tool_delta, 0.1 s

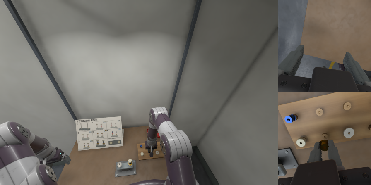R 97 872 387, 0 100 0, 100 0 10, 19. L -515 721 240, 0 100 0, 97 0 23, 94. Base. Camera 959, 0 56 83, 100 0 0

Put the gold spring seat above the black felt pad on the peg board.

R500500506500500500494 L500500500 B500500500
